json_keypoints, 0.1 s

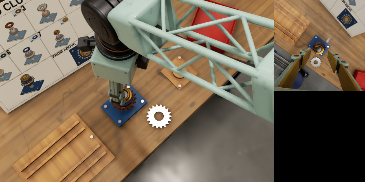R 989 53 175, 0 0 -100, 51 -86 0, 67. Camera 753 228 930, 25 -24 -94, -68 -74 1
{"arm": {"points": [988.6, 53.3, 295.0, 966.6, 90.8, 175.0, 1011.2, 15.8, 175.1]}}

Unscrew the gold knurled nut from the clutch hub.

{"arm": {"points": [989.1, 56.9, 278.0, 972.8, 95.7, 158.0, 1006.1, 18.0, 158.1]}}
